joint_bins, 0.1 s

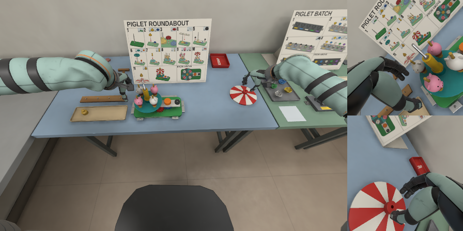R joints 58 68 -46 79 93 -58 14, 635 -364 71, 3 -4 -100, 93 37 1, 37, tips 12 15 104, 20 64 105, 5 64 105. L joints 89 73 -75 126 81 -88 108, 509 190 150, 0 1 -100, -100 -4 0, 51, tips 12 -8 105, 20 -71 105, 5 -70 105. Torso joints 189. Base. Head 1 46. Camera 172 1 513, 54 1 -84, 2 -100 0

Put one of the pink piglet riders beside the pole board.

128 128 128 128 128 128 128 117 128 128 128 128 128 128 128 128 128 129 122 128 127 128 126 130 160 128 128 128 128 128 128 128 128 128 128 128 128 128 128 128
